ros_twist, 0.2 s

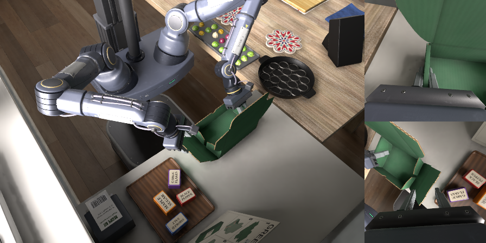R 530 -133 134, 11 39 -92, 64 -73 -23, 50. L 533 181 23, 64 6 -77, 9 -100 0, 10. Base. Camera 957 -466 1034, -46 34 -82, 61 79 -1

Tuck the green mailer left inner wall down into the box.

right_twist: {linear: {x: 0.055, y: -0.022, z: -0.031}, angular: {x: 0.45, y: 0.19, z: -0.56}}
right_gripper: {position: 0.050}
left_twist: {linear: {x: 0.046, y: 0.028, z: 0.005}, angular: {x: -0.02, y: 0.03, z: -0.07}}
left_gripper: {position: 0.007}
cmd_vel: {linear: {x: 0.000, y: 0.000}, angular: {z: 0.00}}
